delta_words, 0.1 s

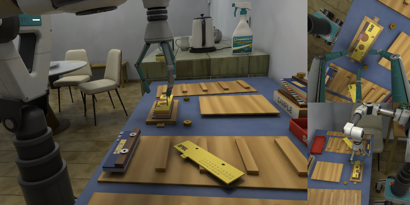R 12 184 666, 0 100 0, 99 0 -16, 75, tips 0 -44 200, 38 22 199, -38 22 199. Camera 1084, -3 32 95, 100 8 0

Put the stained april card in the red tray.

R right 12 down 3 away 28 tipaway 0 open 1t500500500i501501500m499501500
